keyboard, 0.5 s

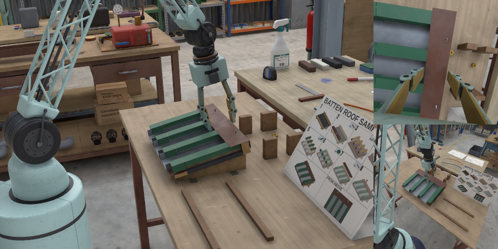R 85 691 1689, 17 98 5, 95 -18 26, 82. Base. Camera 816, -2 38 92, 100 6 0

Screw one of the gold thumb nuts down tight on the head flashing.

> d37 r39 w18 j2 x42
